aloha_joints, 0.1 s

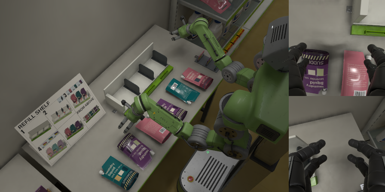R joints 15 -6 63 65 27 -91 117, 659 -354 998, 68 -18 -71, -26 -97 0, 46, tips 19 -30 147, 18 31 147, -18 31 147, -18 -30 147. L joints 12 -24 77 66 47 -124 123, 530 280 932, 33 1 -94, 3 -100 0, 124, tips 18 70 147, 18 -69 147, -18 -70 146, -18 70 147. Torso joints 694. Base. Camera 46 801 2195, 34 -45 -83, -80 -60 0
[0.218, -0.415, 1.344, 1.147, 0.818, -2.164, 2.154, 0.98, 0.018, 0.070, 0.147, 0.018, -0.069, 0.147, -0.018, -0.070, 0.146, -0.018, 0.070, 0.147, 0.265, -0.111, 1.098, 1.131, 0.472, -1.594, 2.042, 0.36, 0.019, -0.030, 0.147, 0.018, 0.031, 0.147, -0.018, 0.031, 0.147, -0.018, -0.030, 0.147, 0.694, 0.000, 0.000, 0.000]

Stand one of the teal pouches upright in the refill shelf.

[0.371, -0.390, 1.364, 1.074, 0.881, -2.238, 2.071, 0.98, 0.018, 0.070, 0.147, 0.018, -0.070, 0.147, -0.018, -0.070, 0.146, -0.018, 0.070, 0.146, 0.264, -0.110, 1.098, 1.131, 0.471, -1.594, 2.043, 0.37, 0.019, -0.031, 0.147, 0.018, 0.032, 0.147, -0.018, 0.031, 0.146, -0.018, -0.031, 0.147, 0.694, 0.000, 0.000, 0.000]
